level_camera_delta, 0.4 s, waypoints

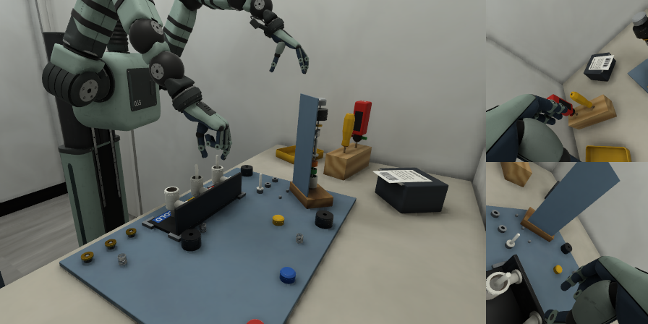R -60 205 606, -1 100 0, 97 0 -25, 18, tips 12 18 105, 13 61 105, 5 36 62, -8 34 55. L 140 34 929, 0 100 0, -96 0 27, 81, tips 13 10 103, 18 -89 104, 3 -89 105, -11 -90 102. Base. Camera 352, 1 34 94, 100 -2 0

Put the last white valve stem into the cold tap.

R600537582499495500500t500499500i500500500m500500500r500500500 L500500500500500500500 B500500500
